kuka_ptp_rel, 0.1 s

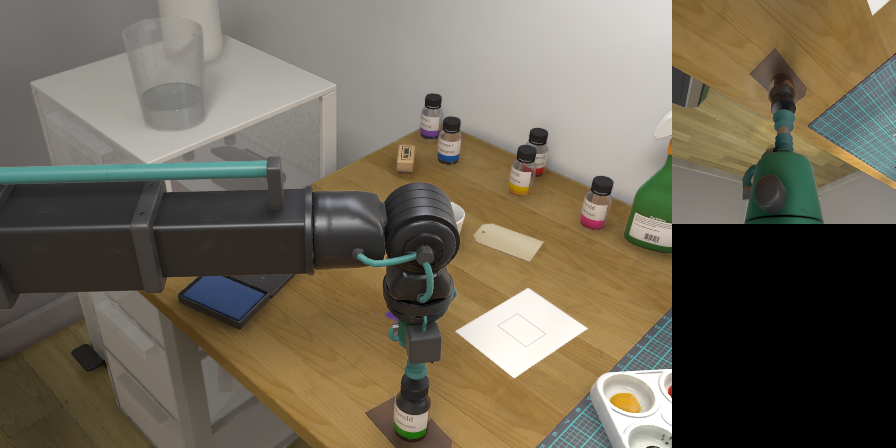R joints -41 91 117 117 0 -88 -96, 593 479 101, 4 3 -100, 68 73 5, 40. Torso joints 522. Camera 874 13 688, -52 62 -59, 76 65 0

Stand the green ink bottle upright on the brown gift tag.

PTP_REL {A1 0.04, A2 0.89, A3 -8.0, A4 -8.0, A5 0.17, A6 3.12, A7 -0.04}
